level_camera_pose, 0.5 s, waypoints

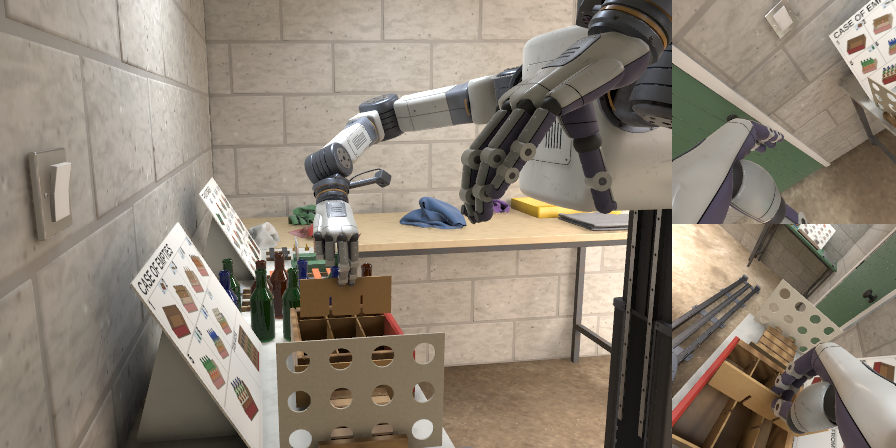R 12 288 1003, 0 100 -5, 12 -5 -99, 0, tips 15 40 124, 23 53 125, 7 53 125, -10 42 56, -22 41 51. L 171 77 492, 0 100 0, 99 0 13, 96, tips 15 12 123, 21 -106 124, 4 -106 125, -13 -107 122, -28 -104 102. Base. Camera 467, 0 19 98, 100 2 0
R503572501500600495512495401000t500500500i500500500m500500500r500500500l500500500 L543519373500600500599500513096t500500500i500500500m500500500r500500500l500500500 B500500500

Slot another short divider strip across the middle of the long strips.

R503575503501600495512495401000t502518492i498490496m499491496
